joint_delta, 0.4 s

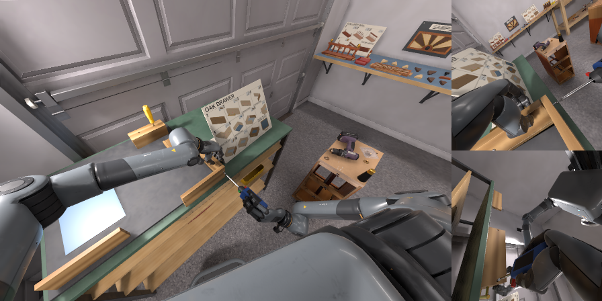R joints 2 67 -66 88 -147 -83 126, 332 -203 43, 93 36 8, -34 74 58, 36, tips 17 20 123, 26 71 125, 6 75 125, -14 68 121. L joints 68 33 -82 95 66 -38 16, 538 -118 82, -4 -5 -100, -41 91 -3, 11, tips 18 -37 121, 25 -64 124, 6 -65 124, -14 -65 121. Torso joints 722. Base. Camera 124 -26 634, 62 -22 -75, -33 -94 0

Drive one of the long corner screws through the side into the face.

R502500501502501504501485t505544483i498472490m499482494r498500500 L498499499498497501502489t505466481i498524490m500513495r500507498 B500500500
